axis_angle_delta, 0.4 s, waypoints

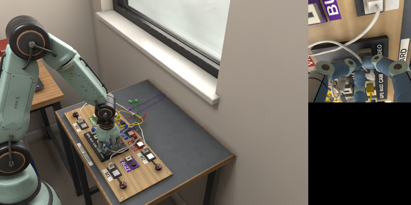R 289 -106 52, 7 12 -99, -49 87 7, 9, tips 0 -4 144, 7 7 144, -19 11 146. Base. Camera -279 -744 934, 64 46 -61, 58 -81 0

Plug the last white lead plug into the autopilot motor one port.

position: 0.4 -0.2 -0.1; gripper: 0.0; thumb: 0.0 0.7 -0.4; index: -0.5 -0.6 -0.3; middle: 0.0 0.0 0.0
base: 0.0 0.0 0.0
